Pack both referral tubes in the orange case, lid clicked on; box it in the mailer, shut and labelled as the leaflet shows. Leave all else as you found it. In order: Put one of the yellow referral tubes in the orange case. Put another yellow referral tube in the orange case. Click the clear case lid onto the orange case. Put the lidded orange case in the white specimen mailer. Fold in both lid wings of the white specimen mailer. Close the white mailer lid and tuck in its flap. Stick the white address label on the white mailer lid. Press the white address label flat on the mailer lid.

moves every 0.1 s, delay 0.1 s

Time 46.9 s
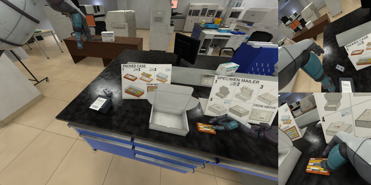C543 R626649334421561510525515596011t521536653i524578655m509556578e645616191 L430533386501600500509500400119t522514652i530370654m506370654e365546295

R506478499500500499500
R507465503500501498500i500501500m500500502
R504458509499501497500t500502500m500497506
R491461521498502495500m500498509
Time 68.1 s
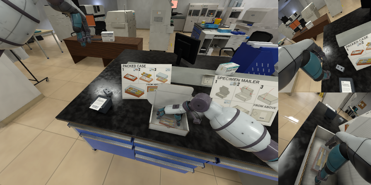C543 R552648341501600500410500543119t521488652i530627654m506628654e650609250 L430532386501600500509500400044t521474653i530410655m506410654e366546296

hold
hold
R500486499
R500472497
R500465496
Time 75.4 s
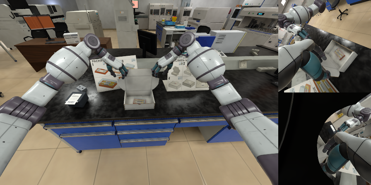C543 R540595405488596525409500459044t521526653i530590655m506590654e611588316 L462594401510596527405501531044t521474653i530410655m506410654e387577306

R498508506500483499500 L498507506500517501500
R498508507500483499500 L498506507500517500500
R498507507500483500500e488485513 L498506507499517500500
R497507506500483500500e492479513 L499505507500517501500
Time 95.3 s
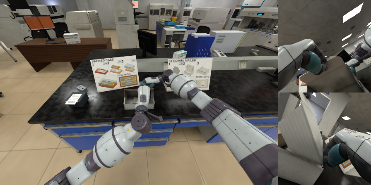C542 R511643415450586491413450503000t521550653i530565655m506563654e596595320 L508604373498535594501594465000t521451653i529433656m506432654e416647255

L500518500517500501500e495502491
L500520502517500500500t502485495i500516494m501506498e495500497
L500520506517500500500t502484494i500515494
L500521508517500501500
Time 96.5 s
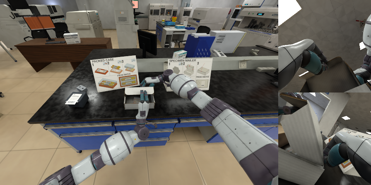C542 R511643415450586491413450503000t521550653i530565655m506563654e596595320 L508615375498485599499599515000t521449652i530432656m506431655e415645259

Rt501501500
Lt500507500i500501500m500501500
Rt501501499 Lt501508501i500501500m500501500
Lt502508501i500499500m500499500
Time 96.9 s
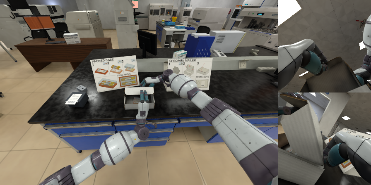C542 R511643415450586491413450503000t521550653i530565655m506563654e596595320 L508615375498485599499599515003t521454652i530431656m506431655e415645259

Lt500510501i500501500m500500499
Lt498510501m500501500
Rt501502500 Lt497510500m500501500
Lt497510500i500502499
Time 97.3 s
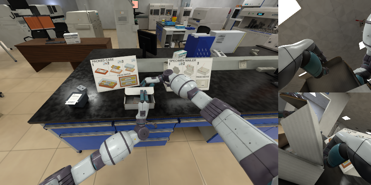C542 R511643415450586491413450503000t521550652i530565654m506563654e596595320 L508615375498485599499599515016t520466654i530430657m506429655e415645259

Lt497510500
Lt498508500i500501500
Li500501500
Rt501503500i500497500
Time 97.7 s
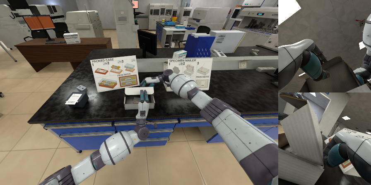C542 R511643415450586491413450503000t521550653i530565654m506563654e596595320 L508615375498485599499599515027t518476654i530429657m506429655e415645259

hold
Ri500497499 Lt500500499
Rt501502499 L499503501495500500500i500501500m500501500
L499506501488500499500t500500501i500501500m500501500
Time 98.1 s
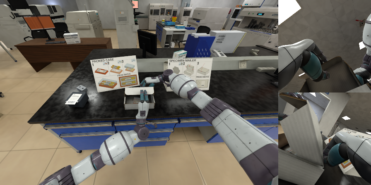C543 R511643415450586491413450503000t521550653i530565655m506563654e596595320 L508615375498488599499599512028t518476653i530428657m506428655e414645258

L499509501483499499500t500501501i500500499m500500499
Ri500497499 L499510501481500500500t500501500i500500499m500500499
Rt501503500 L499509501480500500500t500502500i500499500m500499500
L499509502480500500500i500499500
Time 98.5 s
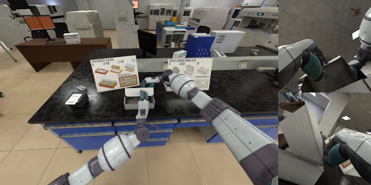C542 R511643415450586491413450503000t521550653i530565655m506563654e596595320 L508619375497514599500599486031t518478653i530427657m506425656e415649250

Rt501503499 L499508503481500500500t500505500i500496500m500497500e505505490
Rt501502499 L499508504481500500500t502504500i500492499m500490499e504503495
L499507503483500499500t503505499i500488498m500485498
L499504501487500499500t503506500i499489498m500483498
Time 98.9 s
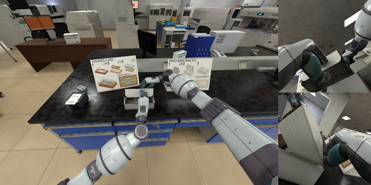C542 R511643415450586491413450503000t521550653i530565655m506563654e596595320 L508623375498539592501592461046t519483653i530418656m506415655e418651247

L499502500491500500500t502507500i499482498m500488500
L499501499492500500500t501504500i499483498m500495500
L499497496490500500500t500501500i500487499m500499501
L499491490485500500500t500498500i500499501
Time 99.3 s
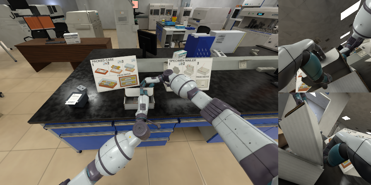C542 R511643415450586491413450503000t521550653i530565655m506563654e596595320 L508623373498551586501586449067t521488653i529399653m506403654e419651247

L499485488482500500500t500497500i500505501m499501501e506497513
L500482489481500499500t500497500m499502500e509495520
L500479493480500499500t500497500i500503500e515493527
L500476497480500500500t500497500m500502500e520491533
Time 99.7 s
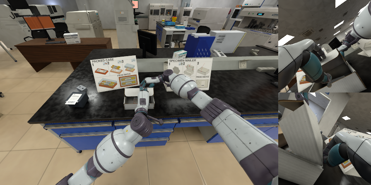C542 R511643415450586491413450503000t521550653i530565655m506563654e596595320 L508616368499572570502570428061t521485653i529403654m505404655e423649255

L500474503481500500500t500497500e520485543
L501474510481500500500t500497500e514475553
L501474517481500500500t500497500m500499500e507464561
L500474522481500500500e504458562
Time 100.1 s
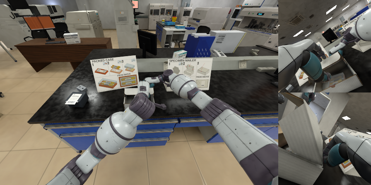C542 R511643415450586491413450502000t521550653i530565655m506563654e596595320 L508606371499588547502547412057t521482653i529404654m505405655e428639276

L500481526482500500500t500498500e503459554
L500491529485500500500e496460545
L499502523490500500500e486468530
L499514509495500500500e484485510
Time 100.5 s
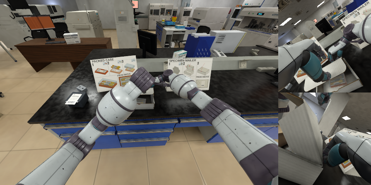C543 R511643414450586491413450503000t521550653i530565655m506563654e596595319 L507602381499596527502527404056t521480653i529404654m505404655e426623295

L499521498e489502495
L500522494e493510488
L500522495
L501520498502500499500e498514484
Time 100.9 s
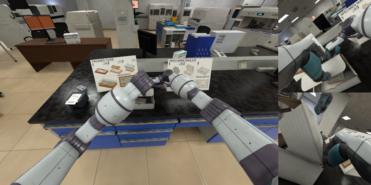C542 R511643415450586491413450502000t521550653i530565655m506563654e596595320 L508611380499597526502526403055t521479653i529404654m505404655e422625292

L500521500504500500500t500501500e500517482
L500519502505500500500
L500517504505500500500
L500517506506500500500
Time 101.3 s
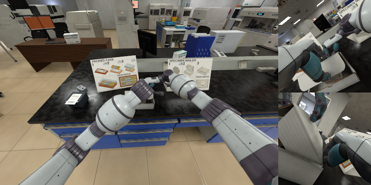C542 R511643415450586491413450502000t521550653i530565655m506563654e596595320 L508618380499595531502531405057t521481653i529404654m505404655e422630286

Ri500498499 L499517506506500500500
L499516505505500500500
L500516504504500500500t500498500
L500516502503500500500
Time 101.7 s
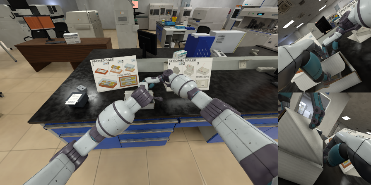C542 R511643415450586491413450503000t521550653i530565655m506563654e596595320 L508625382499593537502537407057t521482653i529404654m505404655e420633281

L500515501498500500500
L500512503490500500500t501497500
L500507504488500500500e506493511
L500505503t500494499i500502500
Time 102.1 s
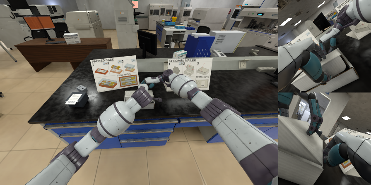C542 R511643415450586491413450503000t521550653i530565655m506563654e596595320 L508629383499596527502527404060t521484654i529404654m505402654e421633283

Lt500491499i500504500m501503500
hold
hold
L499504497495500500500t500492500i500502500
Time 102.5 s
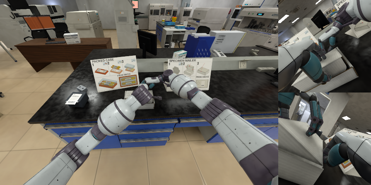C542 R511643415450586491413450503000t521550653i530565655m506563654e596595320 L508629383499596528502528404059t521483653i529405655m506402654e421632283

L500504493491500500500t500496500i500499500m500501500
L500504492488500499500t500501500i500496500m500499500
L500505494486500499500t500503500i500496500
L500507497485500500500e503487517
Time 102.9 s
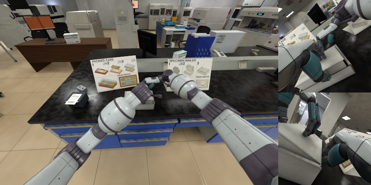C542 R511643415450586491413450502000t521550653i530565655m506563654e596595320 L508631379500599510502510401063t521483653i529401655m506398655e424632285

L501508499485500500500e497481521
L499507501490500500500e497487513
L499506500m500502500
L500505499
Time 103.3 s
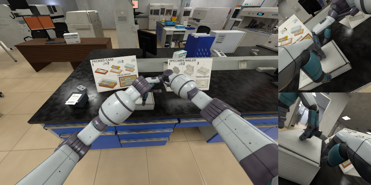C543 R511643415450586491413450503000t521550653i530565655m506563654e596595320 L507633378500600499502499400064t521484653i530400655m506399655e423627290

hold
hold
hold
R500492503 L500490500
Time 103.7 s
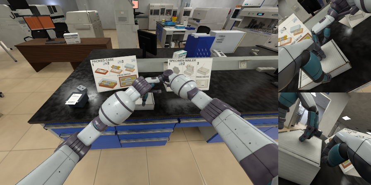C543 R511643415450586491413450503000t521550653i530565655m506563654e596595320 L508633378500600499502499400064t521484653i530400655m506400655e423627290

R500481505 L500480500i501501500
R500467504e508485504 L500473500e496483516
R504463502e513484503 L500476500e489477519
R516467501e516486500 L499484500m500499500e492483513
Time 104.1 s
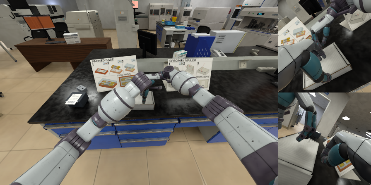C543 R512631416450586492413450503000t521550653i530565655m506563654e599590321 L508624378500600499502499400063t521484653i530400655m506400655e421621296

R529476501e518489497 Li499500500
R539486501e519492495
R539492501500500501500t501503499i499497499e516493494 L501500501
R525496501e509496497
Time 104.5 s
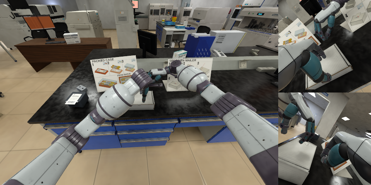C543 R526624417450586492413450503000t521550653i530565655m506563654e607586319 L507623378500600499502499400064t521484653i530400655m506400655e421619297

Rt501502499i500497499
hold
hold
hold
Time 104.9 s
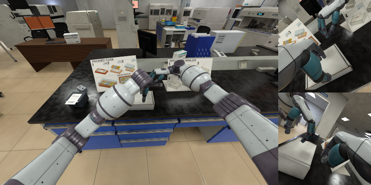C543 R528623417450586492414450503000t521550652i530565655m506563654e608586319 L508622378500600499502499400064t521484653i530400655m506400655e421619297

hold
R501501499
L501501500
hold
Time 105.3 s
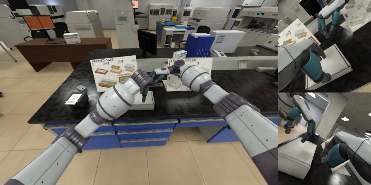C543 R528623417450586492414450503000t521550652i530565655m506563654e608586319 L508623378500600499502499400064t521484653i530400655m506400655e421619297

R500500500
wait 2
Lt500501500i500498500m500501500
Lt500507501i498491502m500514494
Lt500517501i495481501m501536475
Lt500523499i493480499m502541452
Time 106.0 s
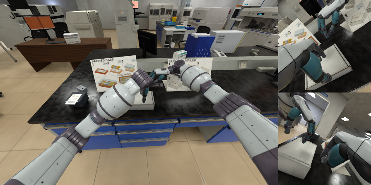C543 R528623417450586492414450503000t521550652i530565655m506563654e608586319 L508623378500600499502499400068t521493655i527389656m506419645e421619297

Lt500520498i494482497m502527450
Lt500513497i497489497m501510472
Lm501503491
Lt500502499m500500495
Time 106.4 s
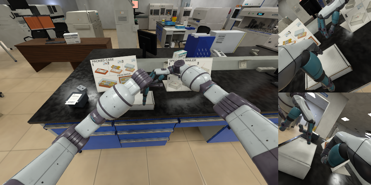C543 R528623417450586492414450503000t521550652i530565655m506563654e608586319 L508623378500600499502499400084t521513652i522372653m508447598e421619297

Lm500499495
hold
hold
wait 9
R506497491501500499500i500498500 L481501497500507505500t500492502i500502501
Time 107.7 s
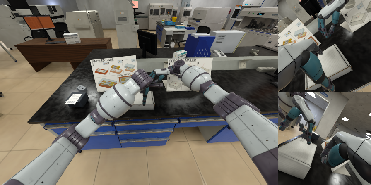C543 R528623417450586492414450503000t521550652i530565655m506563654e608586319 L508623378500600499502499400085t521513652i522372653m508445593e421619297

R512494482502500498500t500496500i500504500m500506500 L463502495501513510500t500489502i499505502
R515492478502500498500t500485501i500508500m500517501 L454501493501515511500t500487501i500508501
R513493478502500498500t501479501i500520500m500523501 L455501492501516511500t500488500i500510501e454486489
R514493479502500498500i499517500 L456502494500516511500t500489500i500509500e455484488
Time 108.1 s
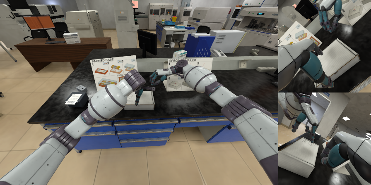C542 R533621410452588494412452501011t521541653i530570655m506575655e619586312 L492623376486599502484499401067t521500653i521381656m508445593e403615293

R515494479502499498500t500491500i500514500m500509500 L457503494500515511500t500490500i500506499e458484487
R515494480502499498500i500507500 L458503494500515512500t500490500i500506499e459484486
R514493480502499498500 L459503494501515512500t500489500i500508499e461484485
R514492479502500498500t500499500 L460502494501515511500t500490500i500509500e463483483
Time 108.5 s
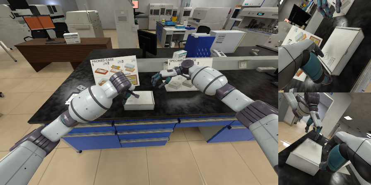C543 R540618400456590498410456499039t521528653i530588655m506588655e630585304 L471624373468594509460495409047t521486653i522392655m508445593e385608286

R513494480501500498500 L461503493500515511500t500491500i500510500
R508496488 L461503493500515512500t500492500i500510500
R503500496500499500500 L462504494501515512500t500492500i500511500
L463504495501514511500t500492500i501511500
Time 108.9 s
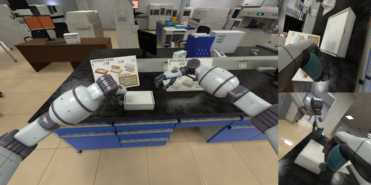C542 R544616395458591499409458498040t521528653i530588655m506588655e636583299 L455625371456588518443489419031t521476653i522403655m508445593e370601278

L464503494500514511500t500491500i501511500
L465503494501515512500t500501500i500504500
L466503493501515512500t500497499i500505499m500500499
R500500500 L466503493501514512500t500499500i500502500m501500500
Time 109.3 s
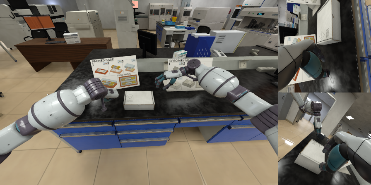C543 R544616394458591499409458498040t521528653i530588655m506588655e636584299 L438626368446578532428477435020t521470653i522414655m508446593e358593268

L467503494501514512500t500496500i500504500e476478478
L468504495501514512500t500501500i500499500m500500501
L469503495501514512500t501493499i501507499m499500498
L470504493501515512500t500499500i500501500m499500500
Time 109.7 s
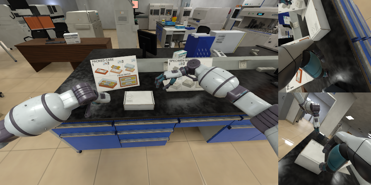C543 R544616395458591499409458498040t521528653i530588655m506588655e635584299 L425627366441568544422466448016t521468653i523416655m509446593e349585258

L472503494501514512500t500498500i500501500
L482502496500508507500t500492498i501507498m500500498
L494500499500502502500t500499500i500501500m500500501
Lt500496499i500504499m500500499
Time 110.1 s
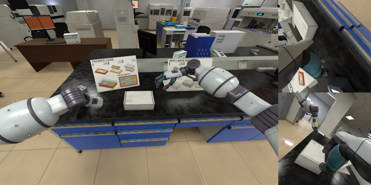C542 R544616395458591499409458498040t521528653i530588655m506588655e636584300 L415628365440559554420455461006t522461652i524423653m508446591e344580252

Lt499505501i499496501m500500502
L500500501500500500500t500504501
hold
R499499500
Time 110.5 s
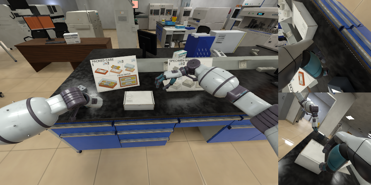C543 R544616395458591499409458498040t521528653i530588655m506588655e635584299 L415628365440559554420455460011t521464653i523419654m508446593e344580252

R499499500
hold
hold
R501500501 L489502498501506505500
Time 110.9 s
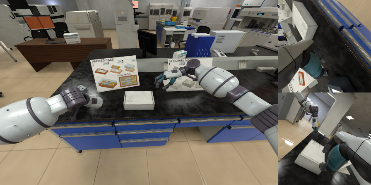C543 R544616395458591499409458498040t521528653i530588655m506588655e635583299 L415628365440559555420455461012t522465653i523419654m508446593e344580252

L477504495501512511500
R500500500 L471504494501514513500
L473504494502514512500
L474504494502514512500
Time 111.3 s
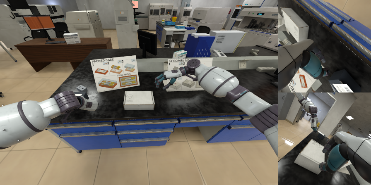C542 R544616395458591499409458498040t521528653i530588655m506588655e635584300 L405629363443548566422442474012t522465653i523419654m508446593e339574243

L475504494501515513500
L476503495501514513500
L477503495502514513500
L477504495502514513500
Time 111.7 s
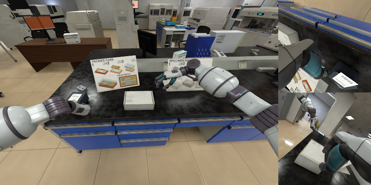C543 R544616395458591499409458498040t521528653i530588655m506588655e635584299 L395629361450535579431428489012t522465653i523419654m508446593e335567234

L477504495501514513500
L479504495501514513500
L480503496502513513500
L480503496502513514500
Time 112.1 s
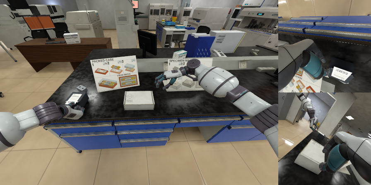C543 R544616395458591499409458498040t521528653i530588655m506588655e635584300 L386630360462525589446416500012t522465653i523419654m508446593e333561226

L481503496502513514500
L482503496502513513500
L483503496501514513500
L483503496501514514500
